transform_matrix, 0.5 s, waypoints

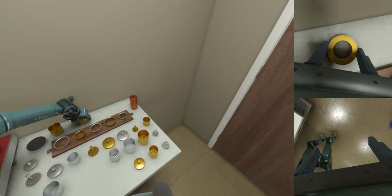R 358 -401 384, 0 0 -100, 0 -100 0, 110. L 575 459 22, 45 13 -88, 28 -96 0, 64. Base. Camera 116 9 568, 79 8 -60, 11 -99 0
right matrix: 1.000 -0.002 0.001 0.358 -0.002 -1.000 0.002 -0.401 0.001 -0.002 -1.000 0.384; gripper: 0.110
left matrix: 0.848 0.278 0.451 0.575 0.245 -0.961 0.131 0.459 0.469 0.000 -0.883 0.022; gripper: 0.064
base: 0.000 0.000 0.000

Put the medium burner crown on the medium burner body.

left matrix: 0.865 0.202 0.460 0.547 0.177 -0.979 0.097 0.480 0.470 -0.003 -0.882 0.082; gripper: 0.054
